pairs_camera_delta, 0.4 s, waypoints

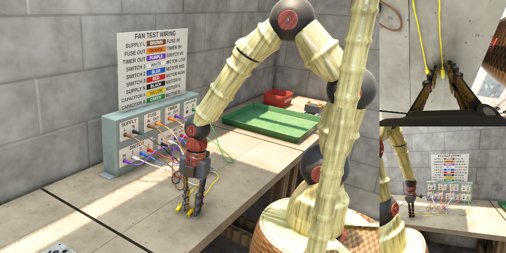R 7 268 1183, -6 95 30, 91 18 -37, 26. Base. Camera 681, 4 -94 -35

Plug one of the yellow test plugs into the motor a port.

position x=+0 y=+4 z=+1 rotation rx=-0.2 ry=-0.2 rz=+0.4 grip=-26
